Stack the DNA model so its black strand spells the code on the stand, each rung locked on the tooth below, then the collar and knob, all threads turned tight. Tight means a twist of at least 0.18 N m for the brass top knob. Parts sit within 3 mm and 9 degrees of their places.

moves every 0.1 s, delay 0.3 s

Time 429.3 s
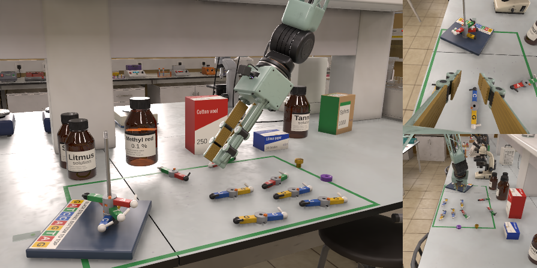C514 R516565467444578473464506593049e606389471

R510527509
R502520503
R499510499
hold
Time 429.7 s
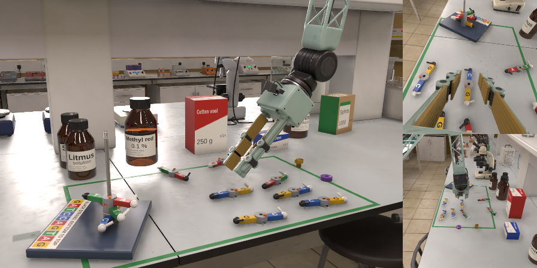C514 R528575477439574474461500592049e605396486

R500500500500500499500
hold
R500500500
R500501499
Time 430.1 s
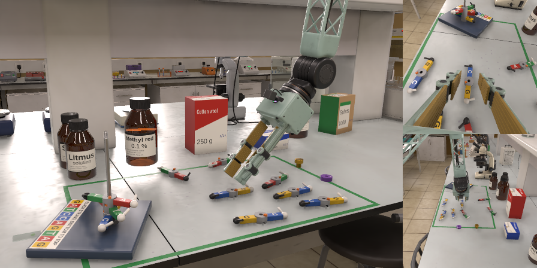C514 R528579477439575474460500592049e601400488

R498508499
R495515498
R494518498
R495516498
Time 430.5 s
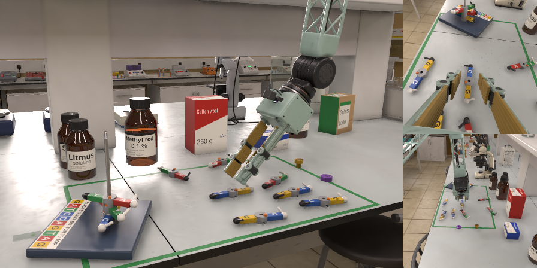C514 R528579477440575474460500592049e601400488

R496512499
R497509498
R498505499
R500503499
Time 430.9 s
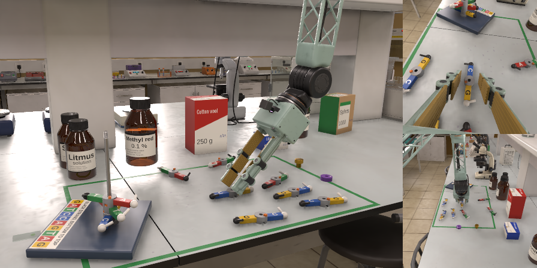C514 R526586476440575474460500592049e596406489

R500502500
hold
hold
R500500500500500500460
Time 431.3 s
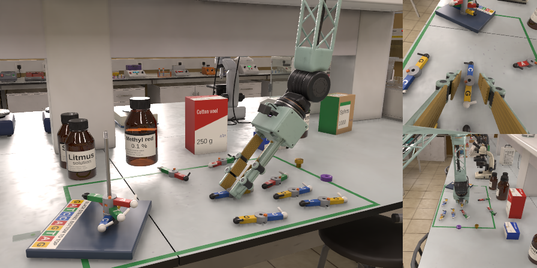C514 R525588476440575474460500592049e594408489

R500500500500500500460
R500500500500500500460
R500500500500500500460
R500500500500500500490
R500500500500500500490
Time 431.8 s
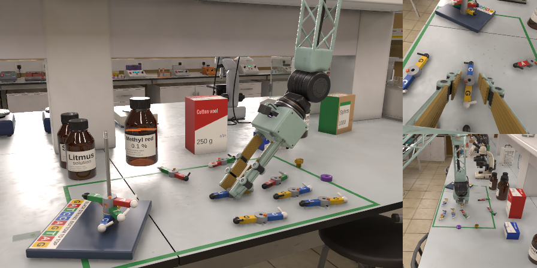C514 R525588476440575474460500592042e594408489

R500500500500500500490
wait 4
R499489499501499500500
R497477497501499501500
R490464492
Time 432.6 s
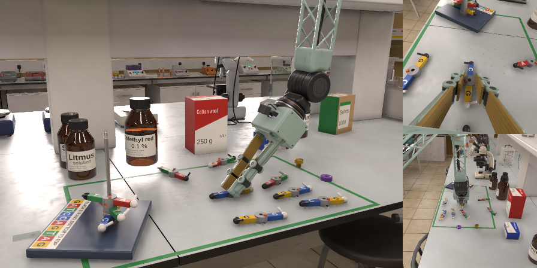C514 R525588476440575474460500592029e594408489

R480456487
R471452481
R466452477499499499500
R462454474
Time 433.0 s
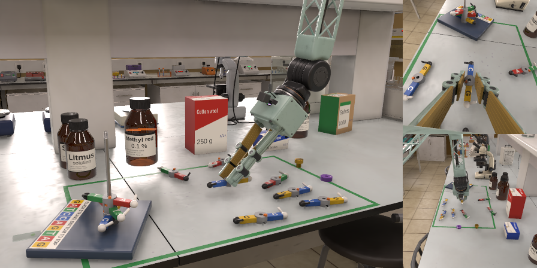C514 R522578474439575474460499592029e598402486

R460455473498500500500
R460456473
R459458473498501501500
R459460471498502501500
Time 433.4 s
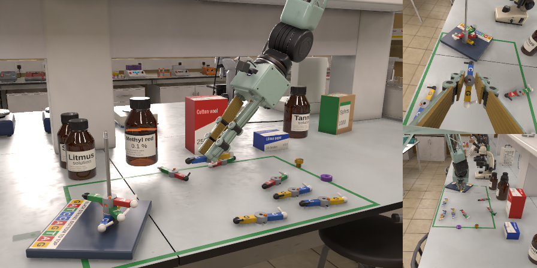C514 R508558464441576473459501591029e606389471

R458461470499503501500
R456463469499503501500
R454466469499504501500
R452472468500505502500
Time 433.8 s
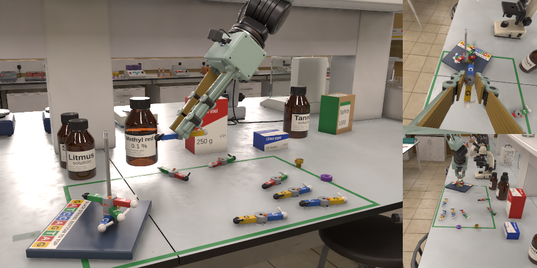C514 R491541452441576473461503592029e610383460

R451480466501506503500
R453491469501506504500
R460500473501506503500
R472505481
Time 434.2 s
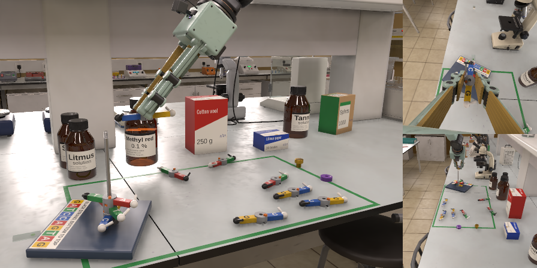C514 R472528439441577476466503594029e608382449

R483508488
R491506496
hold
hold
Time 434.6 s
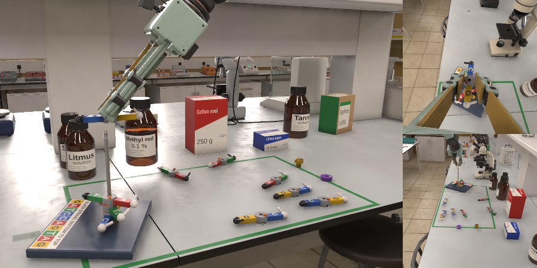C514 R457529429438576482472500596029e601388440

hold
R501501500
hold
R501501500
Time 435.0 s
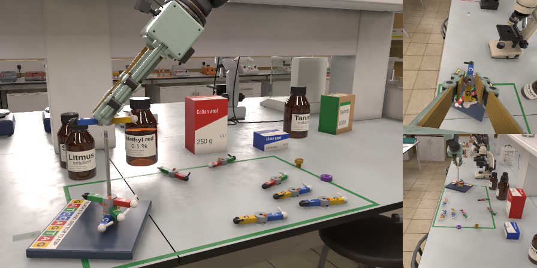C514 R456530429437575481472500596029e599390440

hold
hold
hold
R500505500
R500510500
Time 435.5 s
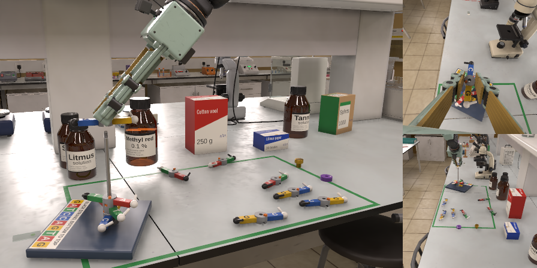C514 R456530429437576481472500596029e599390440

R500511500
R500508500
R501507500500501500500
R500509500
R500509500
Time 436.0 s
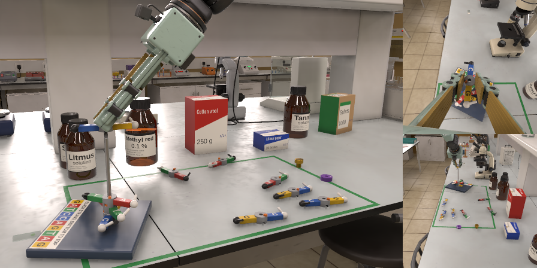C514 R456533429437576481472501596029e597391440

R500509500
R500508500
R500508500
hold
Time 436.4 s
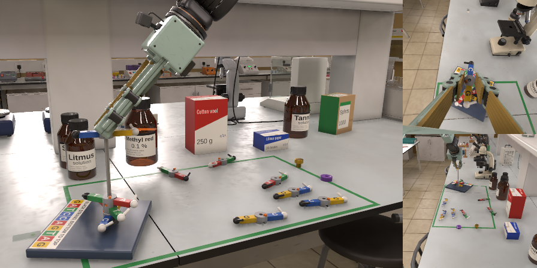C514 R456537429437576482473501596029e596392440

R500502500
hold
R500500500
R500501500
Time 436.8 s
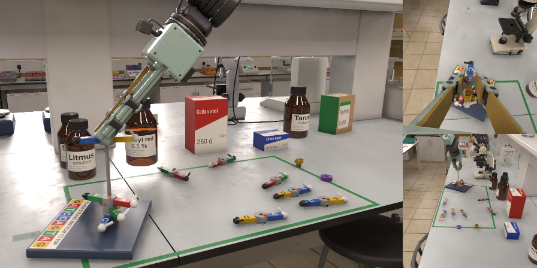C514 R456540429437575481472501596029e594394440

R500506500
R500512500
R500519500
R500522500
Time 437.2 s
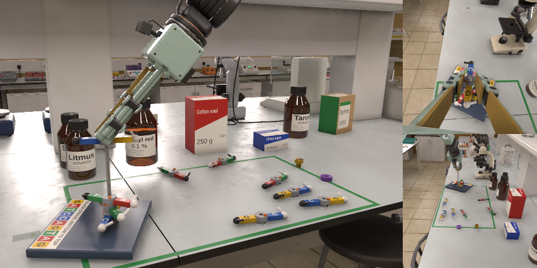C514 R456540429437576482473501596029e594394440

R500524500
R500524500
R500523500
R501524501
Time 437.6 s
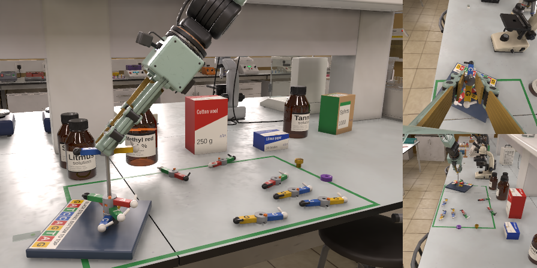C514 R456547429437576482473501596029e591398440

R500525500
R500523500
R500521500
R500518500
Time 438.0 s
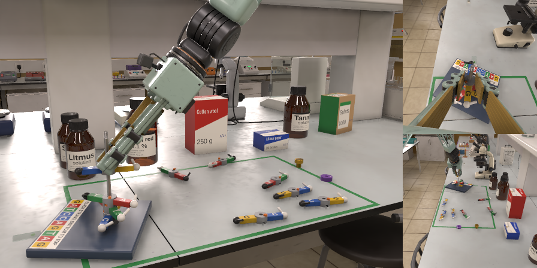C514 R456557429437576482472501596029e586403441

R501513500
R500510500
R500507500
R500504500
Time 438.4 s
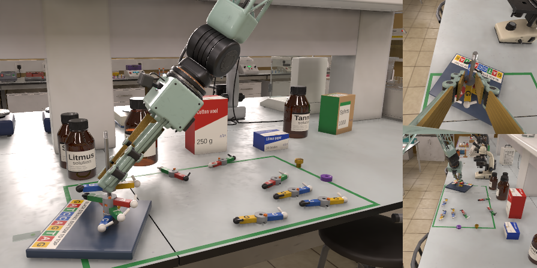C514 R456566429437575482472501596029e581408441

R501503500
hold
hold
R500503500500500500520
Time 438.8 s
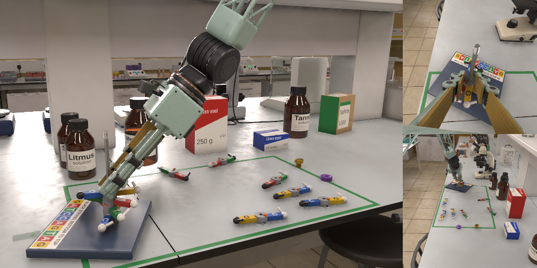C514 R456569429437575482472500596029e580410441

hold
hold
hold
hold
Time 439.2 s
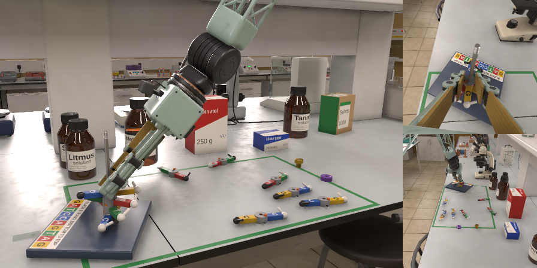C514 R456569429437575482473500596029e580410441

hold
R501498500
R506492502
R514484504
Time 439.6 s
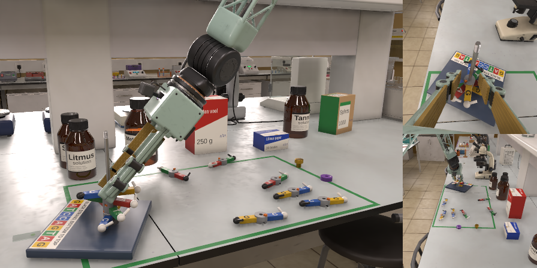C514 R456569429437575482473500596049e580411441

R526477508
R537476511500501500500
R547477514500502500500
R554481515501502499500
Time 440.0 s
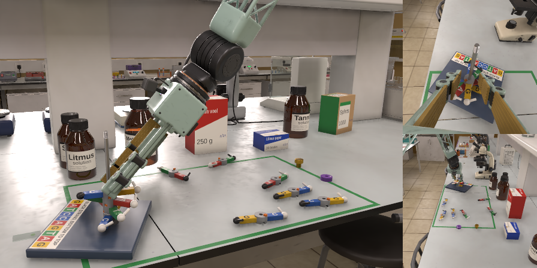C514 R458566430436575482473500596049e582407441

R558488516502503497500
R560495516503504495500
R561502515504505492500
R561508515505505489500
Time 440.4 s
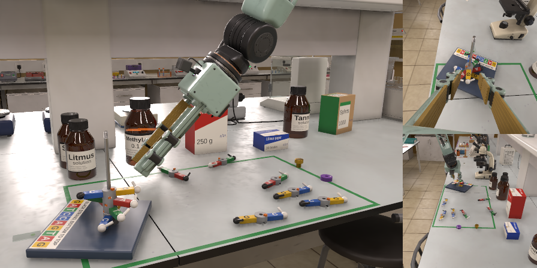C514 R476556435435574484475499597049e595394444

R561511515506504486500
R560512515506504484500
R557510514506503483500
R554508513506502483500
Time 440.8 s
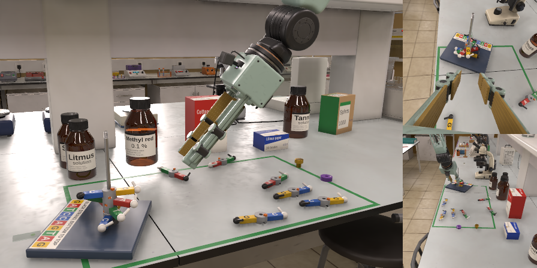C514 R501556442440579492481496598049e606384444

R556509514507501481500
R563511515507501478500
R568512515505501477500
R569512516503500478500
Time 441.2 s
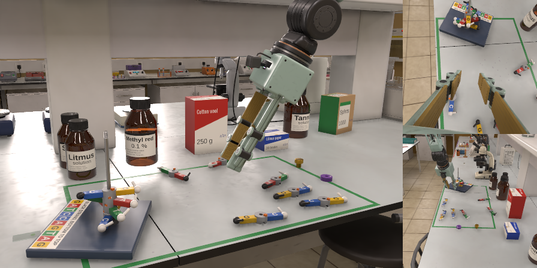C514 R525559448456590500484492598049e614377443

R569514517500499481500
R567517516497499485500
R560522515496500489500
R550526511496500493500
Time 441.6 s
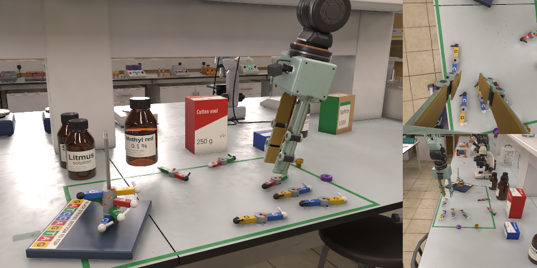C514 R551563455482598507482490598049e618374444

R533528507497500494500
R517524504498500495500
R506516501
hold
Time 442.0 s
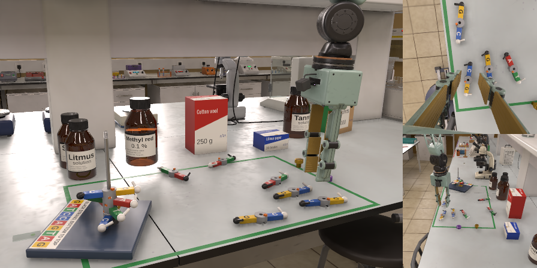C514 R576572461495600502480497598049e618376452

hold
hold
R499500500500500499500
hold
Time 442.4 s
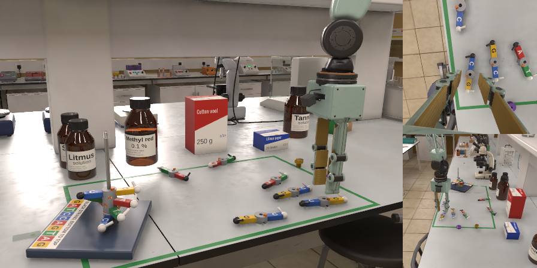C514 R581579462499600500480500598049e612380455

R500502500
R501509501
R500516501
R499519500
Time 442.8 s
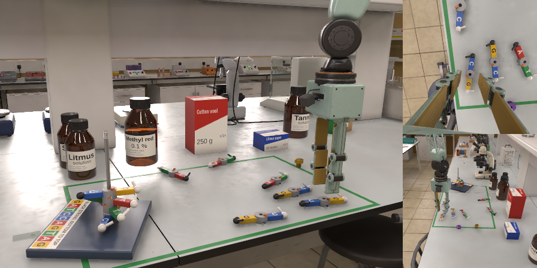C514 R580579462500600500480500598049e612381455

R500518500
R500515500
R500511500
R500506500
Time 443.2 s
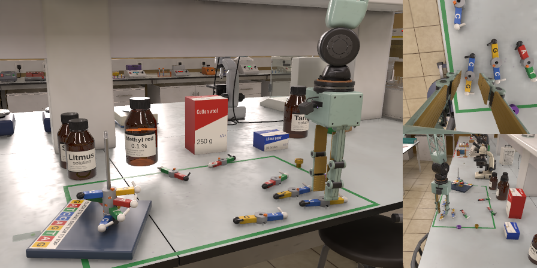C514 R580584462500600500480500598049e607385457

R500503500
hold
hold
R500500500500501500460
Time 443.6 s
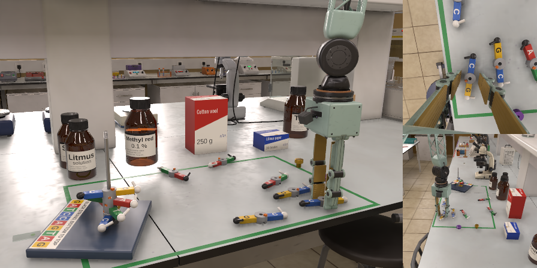C514 R580589462500600500480500598049e602389457

R500500500500500500460
R500500500500500500460
hold
R500500500500500500462
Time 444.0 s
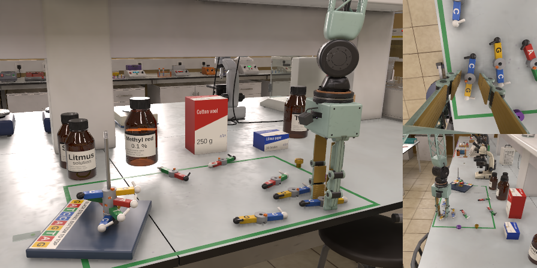C514 R580590462500600500480500598049e602389458

hold
hold
hold
hold
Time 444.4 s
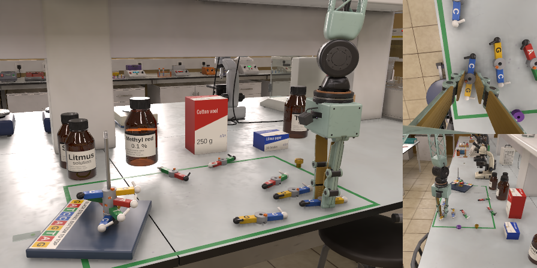C514 R580590462500600500480500598029e602389458

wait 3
R497490500501500501500
R493479498501499502500
R482468495501497502500
R469464492500494501500
R457464488500492499500
R449467486500492499500
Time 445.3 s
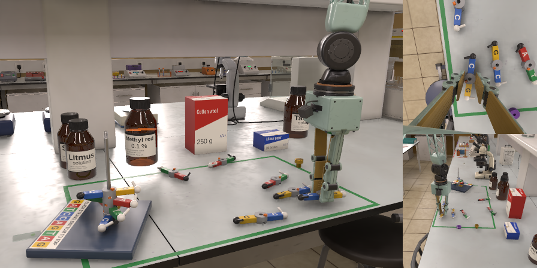C514 R578584461498600501479499598029e605386456

R445471485499491499500
R444472485499490500500
R444472485499490501500
R444473484499491501500
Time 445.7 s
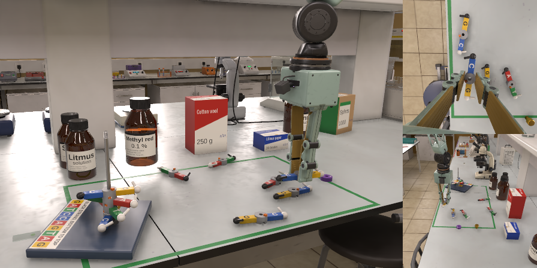C514 R560569457500600501469499595029e613379449

R444475484499491501500
R443476484499490501500
R443476484499490501500
R443476484499490501500
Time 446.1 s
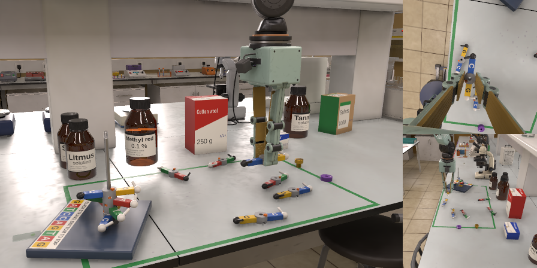C514 R537557451501600501456500590029e611380444

R443477484499490501500
R442477484499490501500
R442478484499490502500
R442479483499491502500
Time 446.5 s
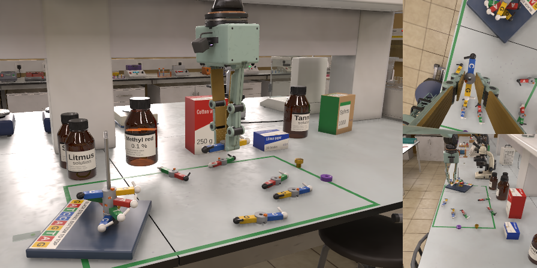C514 R514547444502600500443501582029e604385440

R441480483500491502500
R441481484500491502500
R441483484499491502500
R443486484499491502500
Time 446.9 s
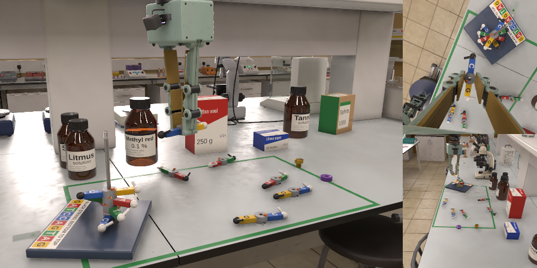C514 R490537438503600500433502574029e593395437

R448493486499492503500
R455499488500494503500
R467504491499496503500
R478508494499498503500
